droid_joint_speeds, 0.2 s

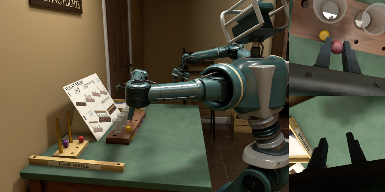R joints 111 27 -119 69 -65 63 -90, 623 -160 138, 24 18 -95, -78 -54 -30, 35. L joints 91 69 -88 113 77 -91 84, 451 351 102, 19 16 -97, 65 -76 0, 20. Torso joints 361. Base. Camera -461 1009 488, 75 -62 -25, -64 -77 -3

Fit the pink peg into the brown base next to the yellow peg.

[0.01, 0.00, 0.00, 0.01, 0.00, 0.00, 0.01, 0.68, -0.10, -0.39, -0.01, -0.23, -0.09, 0.04, 0.17, 1.00, 0.000, 0.000, 0.000, 0.00]
